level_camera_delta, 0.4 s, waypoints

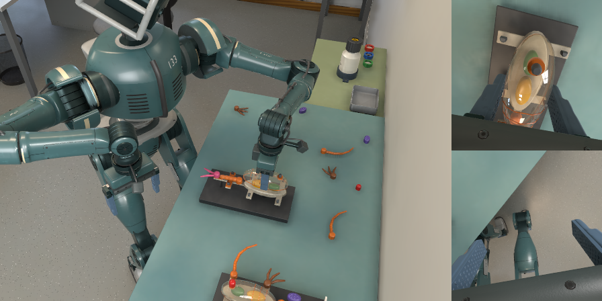R -226 847 673, -1 100 0, -79 -1 -61, 110. L 122 910 799, 0 100 0, -28 0 -96, 53. Base. Camera 1014, 0 71 71, 100 -1 0

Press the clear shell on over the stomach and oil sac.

R500500500 L500514500499500499489 B500500500
